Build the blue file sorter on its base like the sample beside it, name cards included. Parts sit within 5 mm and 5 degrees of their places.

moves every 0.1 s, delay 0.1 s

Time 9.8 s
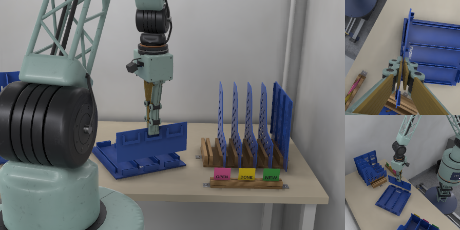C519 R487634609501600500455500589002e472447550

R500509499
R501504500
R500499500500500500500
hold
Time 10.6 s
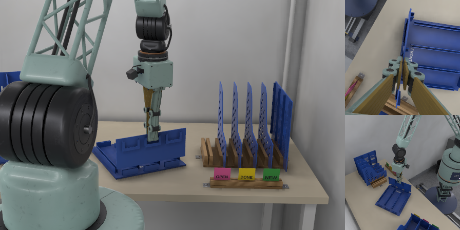C519 R487639609500600500454500589002e473451554

R499509500
R500509500
R500510500
R500510500
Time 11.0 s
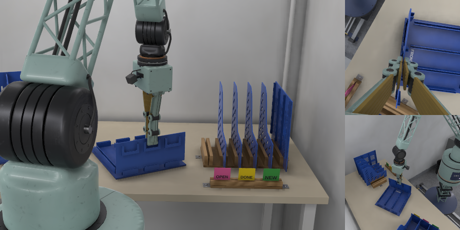C519 R487642609500600500454500589002e474453556

R500509500
R500505500
hold
hold
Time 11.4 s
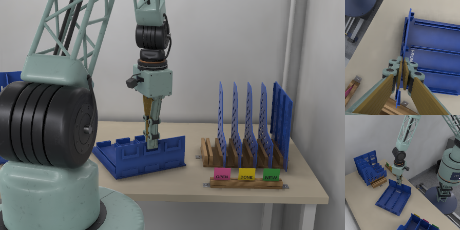C519 R487645609500600500454500589002e474455558

R500501500500500500510
hold
hold
R500501500
hold
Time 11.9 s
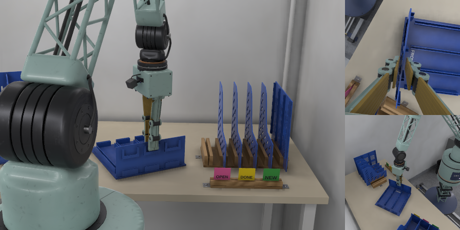C519 R487645609500600500454500589016e474455558

hold
R500495500
R500485500
R501471500
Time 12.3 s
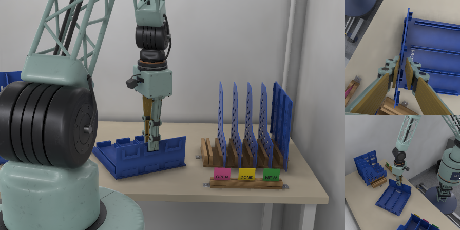C519 R487645609500600500454500589016e474455558

R502457500500501500500
R507450502500504500500
R515449505500508500500
R527457509499514500508
